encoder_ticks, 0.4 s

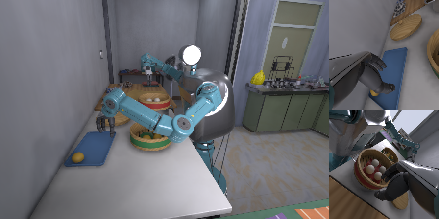R joints 142 82 -99 114 135 -89 -49, 392 -308 1003, 0 0 -100, 1 100 0, 40, tips 15 19 124, 21 74 125, 4 74 125. L joints 82 44 -41 79 81 -80 -25, 648 272 891, 2 -3 -100, -66 75 -4, 56, tips 15 -11 124, 21 -82 125, 4 -82 125. Torso joints 154. Base. Camera 512 987 1274, -18 -92 -36, -98 18 3
3658,2978,926,3343,3588,1040,1485,40,15,19,124,21,74,125,4,74,125,2977,2545,1585,2945,2975,1132,1764,56,15,-11,124,21,-82,125,4,-82,125,154,0,0,2048

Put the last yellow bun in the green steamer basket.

3658,2978,926,3343,3588,1040,1484,40,15,19,124,21,74,125,4,74,125,3029,2480,1557,2796,2849,1194,1861,57,15,-11,124,21,-83,125,4,-82,125,154,0,0,2048
